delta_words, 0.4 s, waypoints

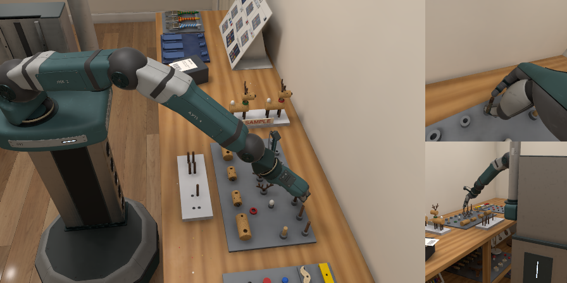R 265 818 615, 31 90 31, 72 -1 -70, 9, tips 15 29 125, 15 64 126, 6 43 74. Base. Camera 1707, 1 71 71, 100 -2 0

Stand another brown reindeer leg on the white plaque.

R right 0 tipleft 1 close 9t500508500i501492500m500500499 B500500500
